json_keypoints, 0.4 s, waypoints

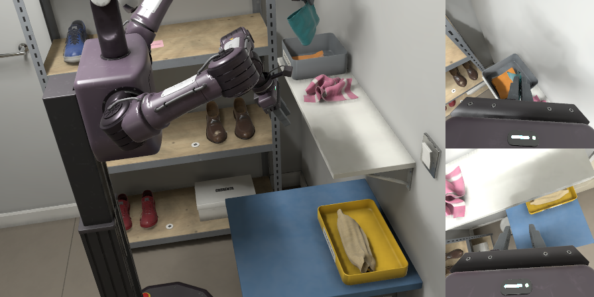R 510 -7 381, 47 0 -88, -22 -97 -11, 39. L 675 359 591, 50 45 -74, 74 -66 10, 4. Base. Camera 240 -1318 1207, 4 82 -57, 99 -12 -9
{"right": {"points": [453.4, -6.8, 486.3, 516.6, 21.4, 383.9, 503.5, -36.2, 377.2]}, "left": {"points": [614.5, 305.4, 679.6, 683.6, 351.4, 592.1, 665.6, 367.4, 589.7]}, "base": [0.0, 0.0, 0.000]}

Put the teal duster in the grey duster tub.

{"right": {"points": [455.0, -7.2, 485.6, 518.1, 21.1, 383.1, 505.0, -36.5, 376.4]}, "left": {"points": [674.9, 313.1, 659.7, 742.9, 360.1, 572.1, 728.1, 373.4, 570.1]}, "base": [0.1, 0.0, 0.000]}
